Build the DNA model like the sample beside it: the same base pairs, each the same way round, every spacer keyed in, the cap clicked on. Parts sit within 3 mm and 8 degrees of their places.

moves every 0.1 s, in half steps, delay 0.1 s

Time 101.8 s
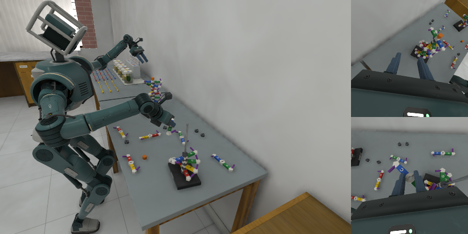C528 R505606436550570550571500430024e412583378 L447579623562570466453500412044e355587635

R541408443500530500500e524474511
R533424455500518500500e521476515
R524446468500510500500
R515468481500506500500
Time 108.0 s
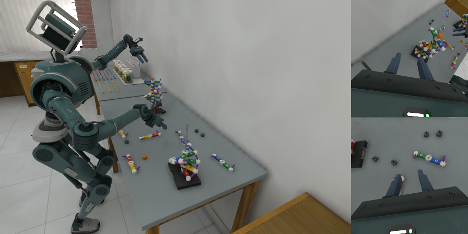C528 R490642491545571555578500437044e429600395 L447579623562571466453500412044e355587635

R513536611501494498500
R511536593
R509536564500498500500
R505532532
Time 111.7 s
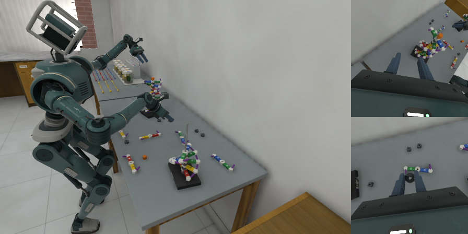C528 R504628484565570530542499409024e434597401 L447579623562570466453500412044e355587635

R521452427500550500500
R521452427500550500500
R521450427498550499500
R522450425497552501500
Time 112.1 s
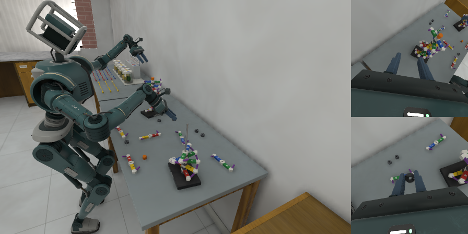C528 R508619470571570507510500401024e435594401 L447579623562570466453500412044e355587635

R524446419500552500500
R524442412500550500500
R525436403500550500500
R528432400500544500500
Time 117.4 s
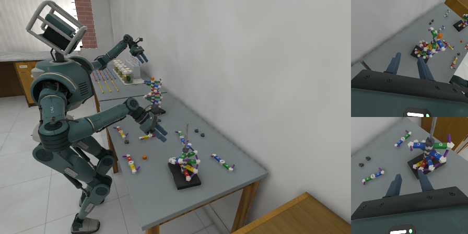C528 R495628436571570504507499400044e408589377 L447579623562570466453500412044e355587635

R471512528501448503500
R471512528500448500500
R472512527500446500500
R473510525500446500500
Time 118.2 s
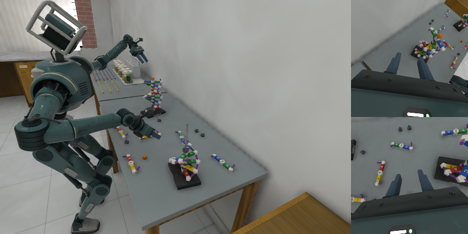C528 R482632447546571554576500435044e399585372 L447579623562570466453500412044e355587635

R473506525500446500500
R473506525500446500500
R471508524500446500500e526512511
R471508524500446500500e531512514
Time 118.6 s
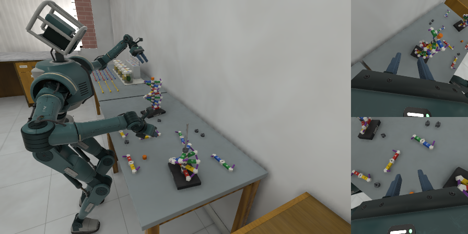C528 R477633452525571566594501465044e401586374 L447579623562570466453500412044e355587635

R473508525500446500500e538516519
R471508524500446500500e539520522
R471508524500446500500e543516525
R471510524500448500500e544518528
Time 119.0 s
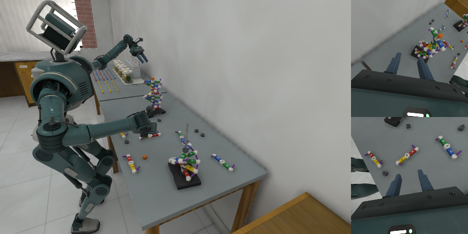C528 R471635457496570571600501504044e409590378 L447579623562571466453500412044e355587635

R470508526500448500500
R467508526500448500500
R466508528500446500500
R465510529500446500500
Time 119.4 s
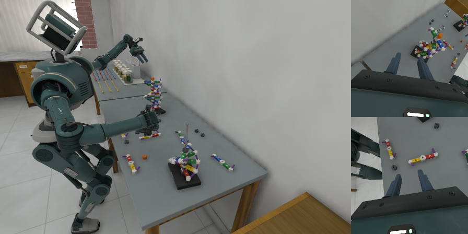C528 R463637463465570563588501547044e421595387 L447579623562571466453500412044e355588635

R461512532500448500500
R456512535500448500500
R452512542500448500500
R447514549500448500500
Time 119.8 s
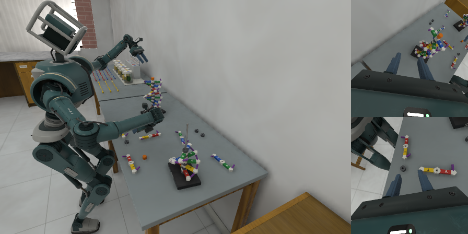C528 R455639469446569548566501575044e428598394 L447579623562571466453500412044e355588635

R437516556500454500500
R427520567500462500500e529514546
R419524575500476500500
R413528584500490500500
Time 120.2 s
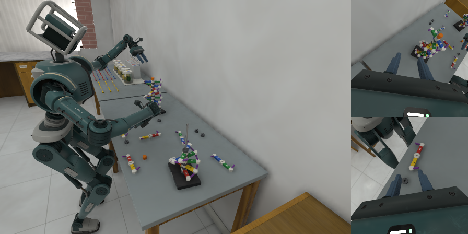C528 R439644485433569527538501592044e436602407 L447579623562570466453500412044e355587635

R417532579
R429532568
R449532550
R472532527
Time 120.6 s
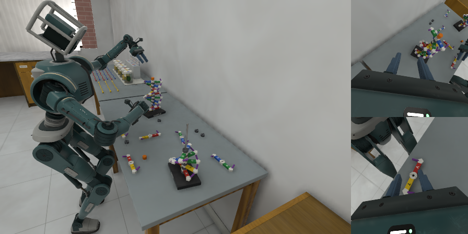C528 R423651499433569526537501593044e437609414 L447579623562571466453500412044e355587635

R490524510
hold
hold
hold
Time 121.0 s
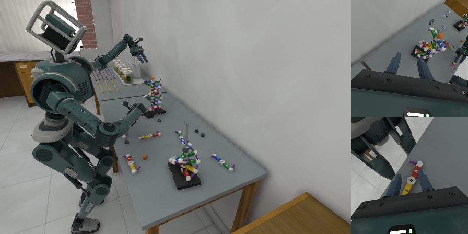C528 R422654500433569527538501593044e437611414 L447579623562570466453500412044e355587635

R501518498
R501534496
R499536497
R500528500500500500471
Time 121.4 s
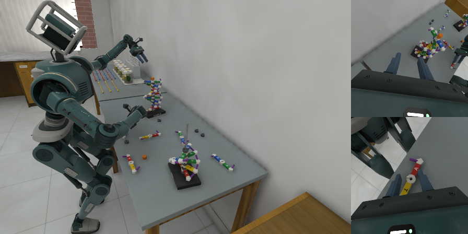C528 R422659500433569527538501593044e436613415 L447579623562570466453500412044e355587635

R500516500
hold
hold
hold
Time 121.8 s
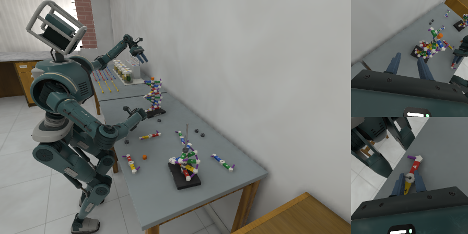C528 R421661500433569527538501593024e436614415 L447579623562570466453500412044e355587635

hold
R502498501
R504480498
R511458491500502500500
R529440472500514500500
R546430454500530500500
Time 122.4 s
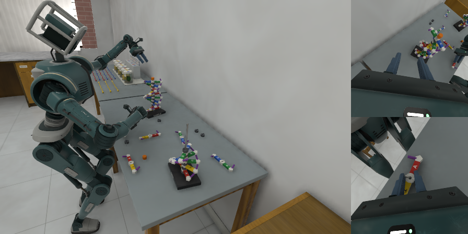C528 R424655498433569528539501592024e435610411 L447579624562570466453500412044e355587635

R560428444500542500500e470452424
R564436442500548500500e461450422
R561446447500550500500
R556454451500550500500
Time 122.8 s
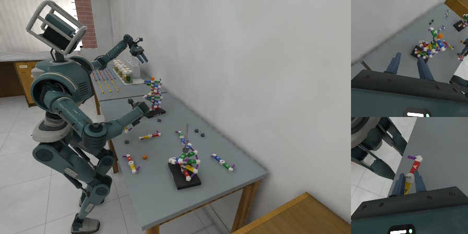C528 R437641487446570547567501575024e428600394 L447579623562570466453500412044e355587635

R551462455500550500500
R546466459500552500500
R542470463500552500500
R541470465500552500500
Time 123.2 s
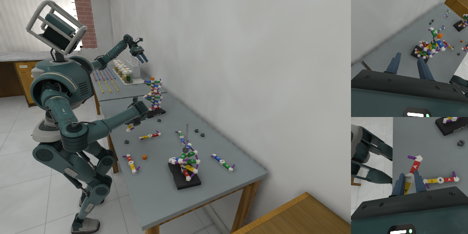C528 R446633478465570562588501548024e419595385 L447579623562570466453500412044e355587635

R538474466502550501500
R537474467500550500500
R536476469500550500500
R535476471500550500500
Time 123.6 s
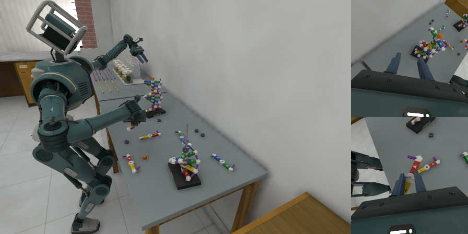C528 R456627470494570571600501507024e407588376 L447579623562570466453500412044e355587635

R533476469500552500500
R533476469500552500500
R532476471500550500500
R532478471500550500500
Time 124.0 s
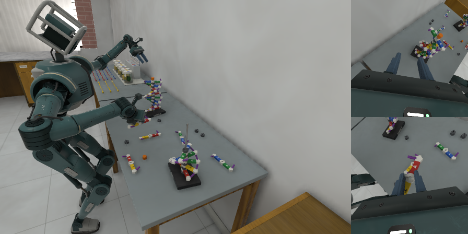C528 R463622464522570568595501468024e399583372 L447579623562570466453500412044e355587635

R532478471500552500500
R533476469500552500500
R533476469500552500500
R532478468500552500500
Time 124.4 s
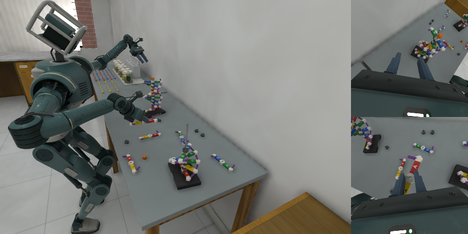C528 R469617458543570556579500439024e396582372 L447579623562570466453500412044e355587635

R532478468500552500500
R533476467500552500500
R535474466500552500500
R534474465500552500500
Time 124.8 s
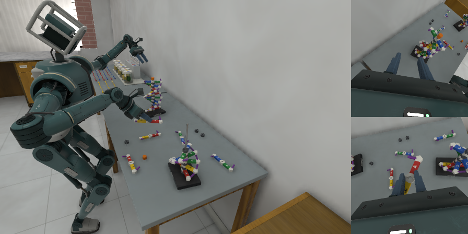C528 R477612451563570533547499411024e400583373 L447579623562570466453500412044e355587635

R535474463500552500500
R538474463500552500500e550504522
R540470460500552500500e552498526
R541468458500552500500
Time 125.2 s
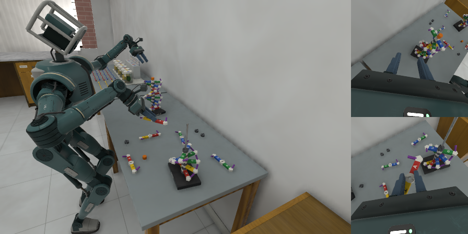C528 R486606443571570506509499400024e410584378 L447579623562570466453500412044e355587635

R545466453500552500500
R550462449500552500500
R554458443500550500500
R559454439498548499500
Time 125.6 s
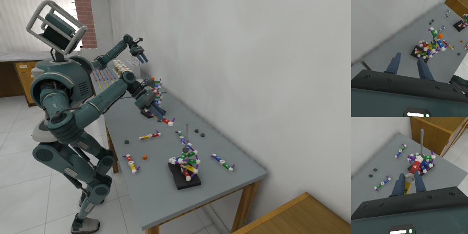C528 R496598432568570478471499404024e422583386 L447579623562570466453500412044e355587635

R557456442498542499500
R551460447500534500500
R539470461500524500500
R524480475498514499500
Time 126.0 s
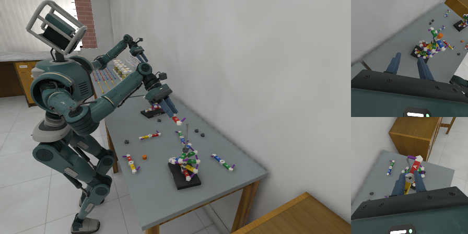C528 R508589420558570459444499417024e430580393 L447579623562571466453500412044e355587635

R511490488498506499500
R503496495
hold
hold
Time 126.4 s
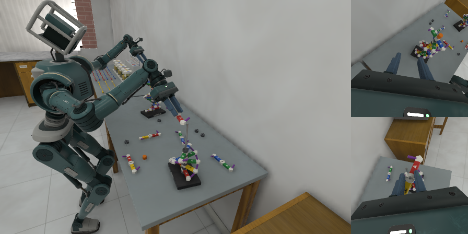C528 R511587418557570456440498420024e431580394 L447579623562570466453500412044e355587635

R519500494500504500500
R536502486500506500500
R547508481500506500500
R545514480498506499500
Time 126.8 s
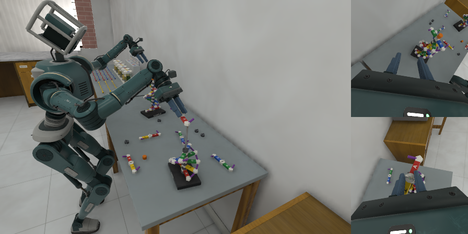C528 R516587416555570455438498422024e433579396 L447579623562570466453500412044e355587635

R531518487
R512522496501502498500
R501522498
R498522499500500500500
